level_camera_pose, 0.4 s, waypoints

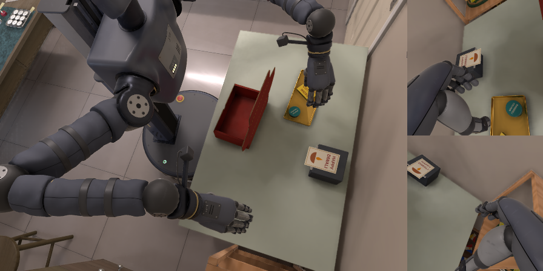R -64 723 71, 3 100 8, 96 -1 -28, 96, tips 15 -12 123, 21 106 124, 4 106 125, -13 107 122, -28 104 102. L 203 833 433, 0 100 -2, -6 2 100, 58, tips 15 -11 124, 21 -83 126, 4 -84 125, -12 -84 122, -27 -86 109. Base. Camera 989, -15 93 34, 99 16 0
R484681268503600508596499472096t500500500i500500500m500500500r500500500l500500500 L551708358500600498494502600058t500500500i500500500m500500500r500500500l500500500 B500500500

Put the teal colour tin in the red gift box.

L546721359499600498538503593058
